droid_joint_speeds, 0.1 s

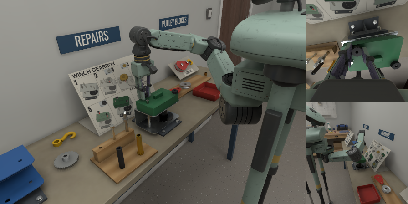R joints 51 107 -65 115 -64 104 -100, 610 70 164, 0 0 -100, -16 -99 0, 27. Torso joints 572. Base. Camera 36 610 536, 62 -63 -47, -73 -68 -5

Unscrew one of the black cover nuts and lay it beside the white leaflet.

[-0.02, -0.06, 0.02, 0.01, -0.04, 0.03, -1.95, 0.81, 0.008, 0.000, 0.000, 0.00]
